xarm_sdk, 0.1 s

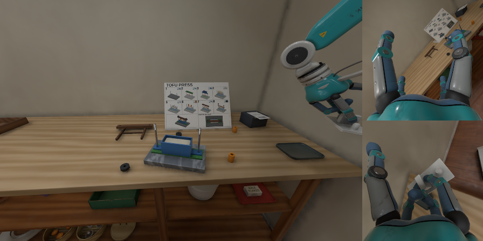R 178 -587 238, -63 -32 -71, 63 32 -70, 59, tips 0 -89 114, 11 0 125, 0 -17 79, -11 0 125. L 343 319 389, 59 -80 -7, -80 -59 5, 126, tips 0 73 123, 73 0 123, 0 -73 123, -73 0 123. Base. Head -31 24. Camera 155 -48 361, 78 -47 -41, -52 -85 0
right.set_servo_cartesian([178.0, -587.2, 238.1, -135.2, 0.0, 116.6])
right.set_gripper_position(396)
right.move_thumb(0.0, -89.4, 113.9)
right.move_index(11.3, 0.0, 125.0)
right.move_middle(0.0, -17.2, 79.3)
right.move_ring(-11.4, 0.0, 125.1)
left.set_servo_cartesian([343.2, 318.6, 389.3, 145.3, -84.9, -18.9])
left.set_gripper_position(850)
left.move_thumb(0.0, 72.7, 123.1)
left.move_index(72.8, 0.0, 123.1)
left.move_middle(0.0, -72.8, 123.1)
left.move_ring(-72.8, 0.0, 123.1)
base.move(0.0, 0.0, 0.0)
head.move(-31.4, 24.2)

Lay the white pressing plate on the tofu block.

right.set_servo_cartesian([178.5, -595.6, 235.0, -135.2, 0.0, 119.6])
right.set_gripper_position(395)
right.move_thumb(0.0, -88.6, 113.8)
right.move_index(-1.1, 0.0, 119.1)
right.move_middle(0.0, -17.1, 79.9)
right.move_ring(1.0, 0.0, 119.1)
left.set_servo_cartesian([343.1, 318.7, 389.3, 145.4, -85.0, -19.0])
base.move(0.1, 0.0, 0.0)
